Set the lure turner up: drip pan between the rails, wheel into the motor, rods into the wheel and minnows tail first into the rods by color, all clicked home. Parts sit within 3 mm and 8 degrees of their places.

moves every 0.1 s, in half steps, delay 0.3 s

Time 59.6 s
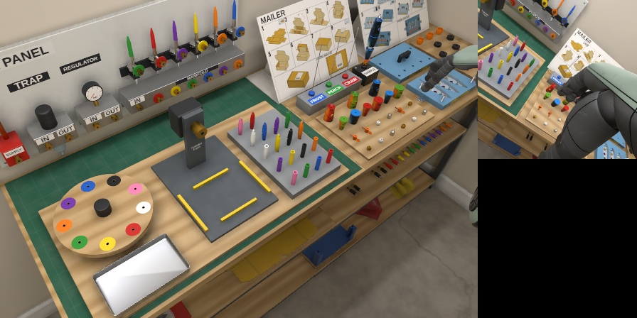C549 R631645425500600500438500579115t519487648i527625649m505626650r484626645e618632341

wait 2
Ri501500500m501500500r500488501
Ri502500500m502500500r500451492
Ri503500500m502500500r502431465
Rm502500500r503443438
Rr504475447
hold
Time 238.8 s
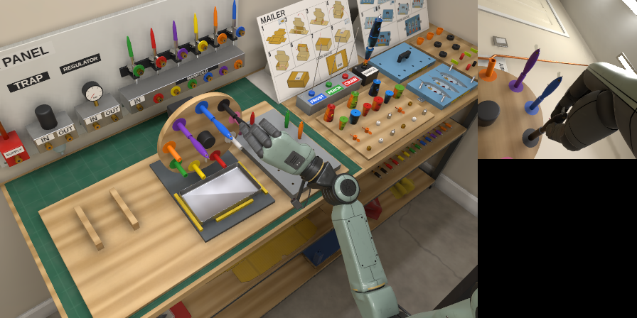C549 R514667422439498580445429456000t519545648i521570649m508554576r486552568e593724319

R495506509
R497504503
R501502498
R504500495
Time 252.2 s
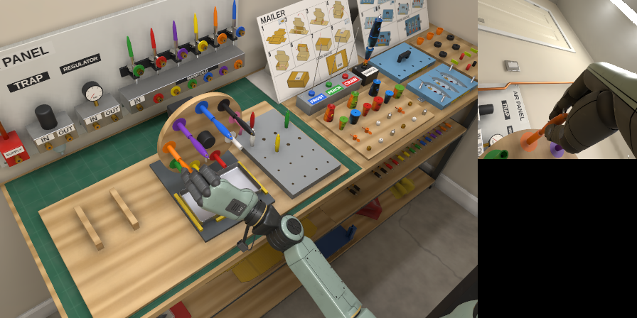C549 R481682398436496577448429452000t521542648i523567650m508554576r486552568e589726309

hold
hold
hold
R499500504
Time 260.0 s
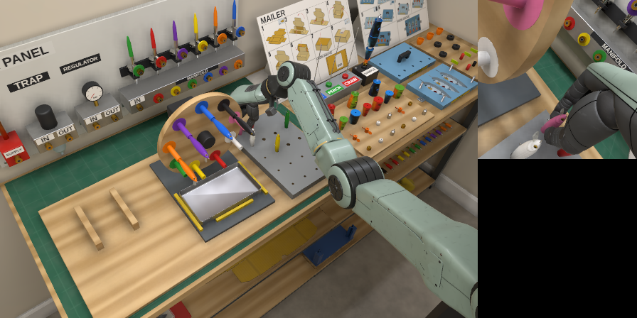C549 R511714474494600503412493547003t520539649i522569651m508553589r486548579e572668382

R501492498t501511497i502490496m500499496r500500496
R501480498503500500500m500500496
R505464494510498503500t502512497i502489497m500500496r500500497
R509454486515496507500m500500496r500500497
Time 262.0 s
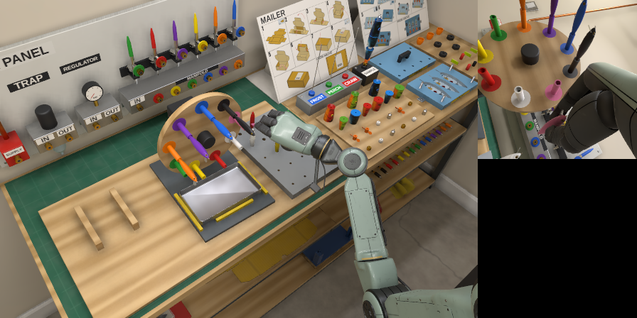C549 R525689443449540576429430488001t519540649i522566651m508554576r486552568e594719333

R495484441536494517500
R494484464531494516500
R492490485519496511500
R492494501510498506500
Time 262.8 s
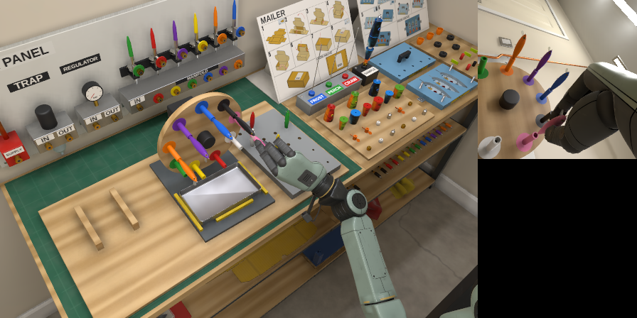C549 R524682422440494580446430454001t519540649i522566651m508554576r486552568e597726312

R499500502498500499500
R497496503495500496500
R495494506493500496500
R494496508
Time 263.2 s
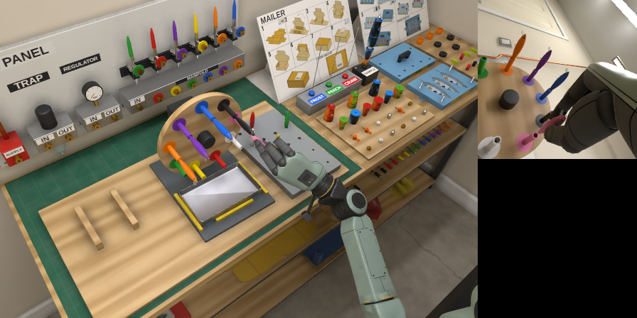C549 R524682422440495580446430454001t520540649i522566651m508554576r486552568e597726312

R494500508
R494500508
R495500509
hold
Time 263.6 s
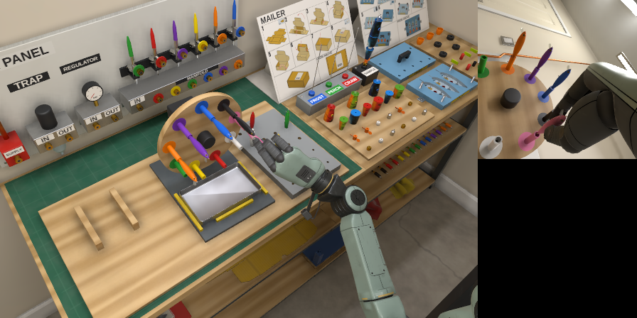C549 R523681424440499580444429457001t520540649i522566651m508554576r486552568e597725313

hold
hold
hold
R499500502
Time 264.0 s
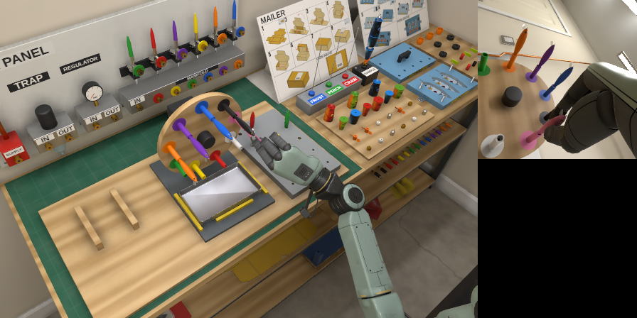C549 R522681425440499580444429457001t520540649i522566651m508554576r486552568e596725315

R499500504t502518494i503484494m500499501r500499500
R498500506t503523492i504479492
R496500507t503523492i504478491
R493502512i503477491m500500499
R490502515t504523492
R493502515
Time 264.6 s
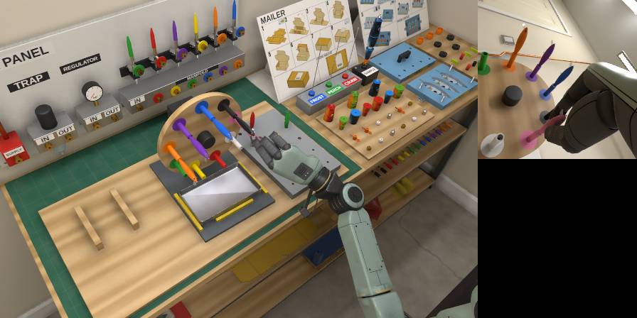C549 R521681426440498580444429457000t520541648i523566651m508554576r486551568e596725316

hold
R495504509
R497504503t503522493i504476490r500501500
R500502500
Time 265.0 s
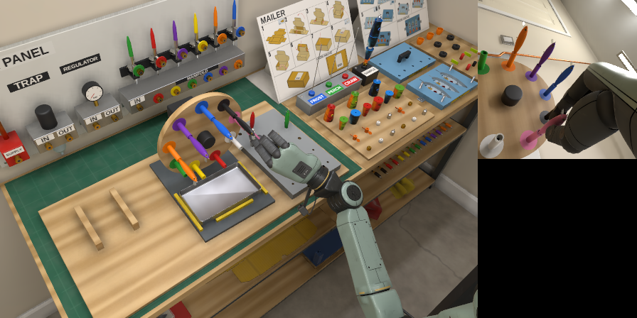C549 R521681426439498580445429456000t519541648i522566651m508554576r486551568e596725317

R503500497
R503500497
R503500497
hold
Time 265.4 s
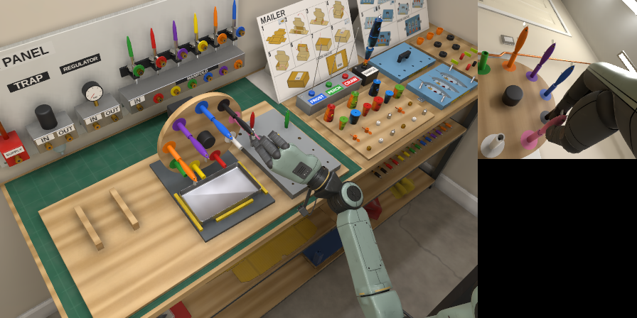C549 R521681426440498580445429457000t518541648i522566651m508554576r486552568e596725316

hold
R497500503
R496500507
R496500507
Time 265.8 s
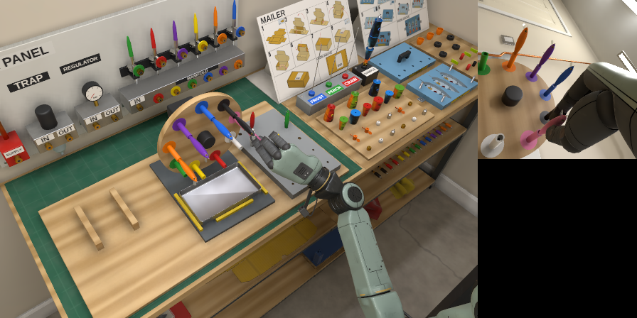C549 R521681426440499580444429457000t518541649i522566651m508554576r486552568e596725316

hold
hold
R503502497t505528489i505472487
R509502492i506471486
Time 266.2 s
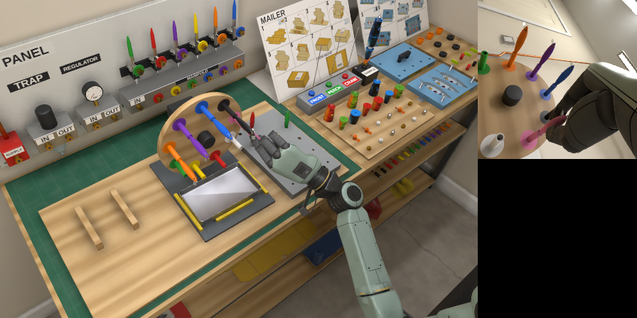C549 R521681426440498580445429457000t518541649i522566651m508554576r486552568e596725316

R509502492t505529488
R503500500
R489500519
R480500533
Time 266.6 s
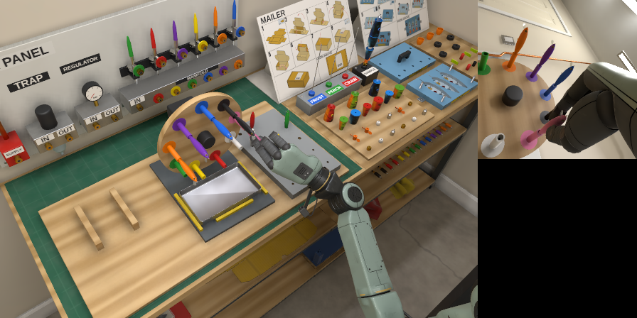C549 R522682425440499580444429457000t517541648i522566651m508554576r486552568e596725315

R492502519
R499504507
R499502504
R500500503
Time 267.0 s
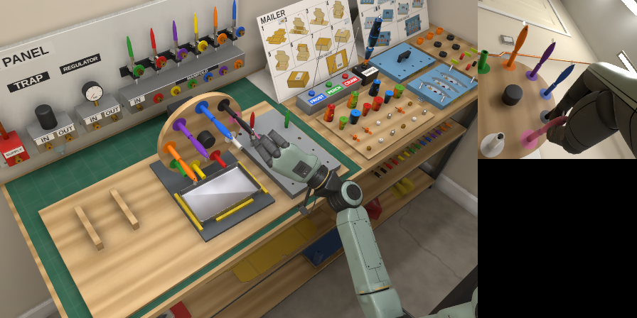C549 R521681427439498579445429456000t517541648i522565650m508554576r486552568e596724318

hold
hold
R501500498t505526491i505474488
R502500494t505523492i505476490
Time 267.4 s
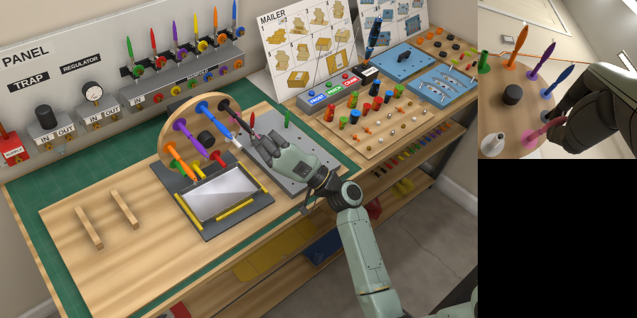C549 R521681427440498580445429457000t517541648i522565650m508554576r486552568e596725317

Rt505522493i504477491
Rt505521493i504478491
Ri504479491
Rt503519493i501479491
Rt501514495i499483493
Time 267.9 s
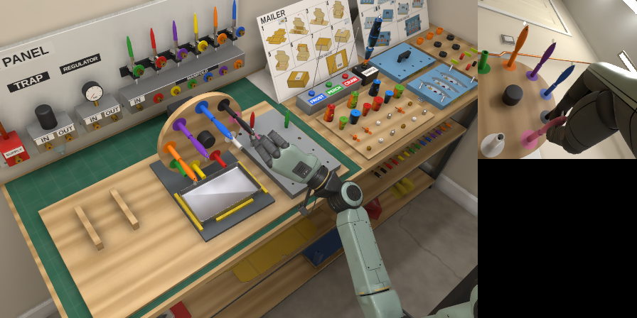C549 R521681427440499580444429457000t517541648i522566651m508554576r486552568e596725317

R501502498t500505499i500494498
R504500498t502500500i502500500
R509500492t502500500i502501500
R514500483t501500500
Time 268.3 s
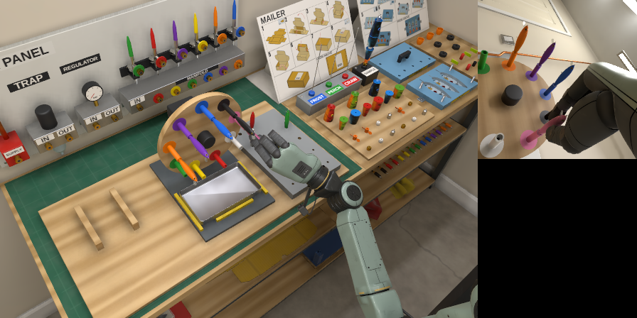C549 R521681426440498580445429457000t517541648i523566651m508554576r486552568e596725317

R530496470496502499500t500499500i501500500
R545492468491504498500t500497500i501501500
R556490489483508496500t500494500i499507499m500499504r500498503
R557490522474510494500t501491500i498512498m500498508r500497507
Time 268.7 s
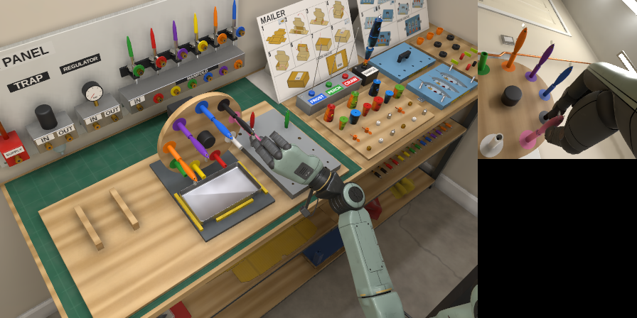C549 R522681425440499580444429457002t519540648i525569651m508554576r486552568e596725315

R549498557465512492500t500492500i496511499m500498509r500497508
R539506582461514491500t500496500i496506500m500500508r500499507
R531516594458518491500t501500500i497501500m500501506r500500505
R526524597456518490500t501502500r500500503
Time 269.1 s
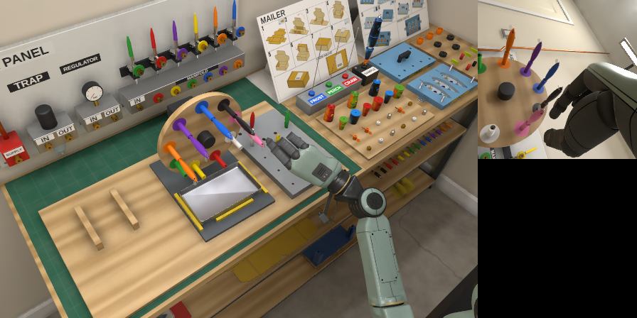C549 R534680423444511582440426469011t519534649i525576650m508552580r486550571e599726310

R521528596455518488500t500502500
R517528595451520487500
R515526591446522486500
R512522586443522487500
